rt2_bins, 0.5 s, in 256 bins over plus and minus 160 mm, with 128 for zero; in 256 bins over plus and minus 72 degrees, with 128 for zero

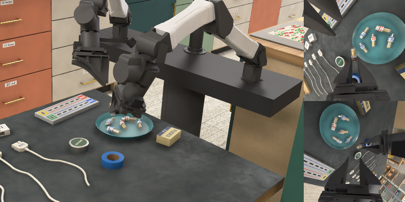R 536 54 149, 40 42 -81, 48 66 58, 32. L 574 128 92, 17 -39 -90, -80 48 -36, 15. Camera 1528 945 697, -74 -53 -41, -61 79 8

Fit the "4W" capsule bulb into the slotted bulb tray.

0 165 155 114 143 126 117 147 146 137 137 110 149 161 217
